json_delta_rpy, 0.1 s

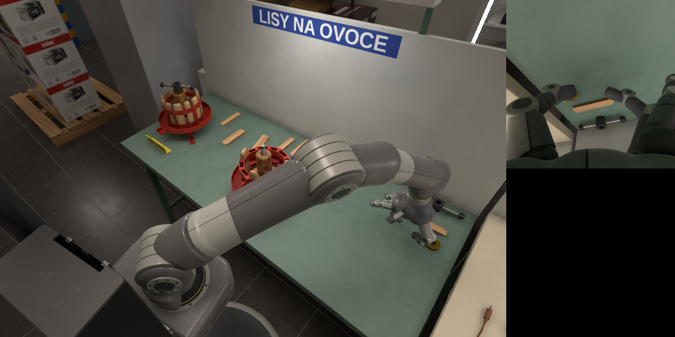R 596 -456 71, 11 -7 -99, 58 81 1, 47, tips 0 -36 158, 30 125 156, 0 34 160, -30 123 158. Base. Camera -101 -361 926, 59 41 -70, 51 -86 -7

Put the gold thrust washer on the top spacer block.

{"arm": {"position": {"x": 6.5, "y": -20.9, "z": -5.4}, "rotation": {"roll": -0.2, "pitch": -0.1, "yaw": 5.7}}}
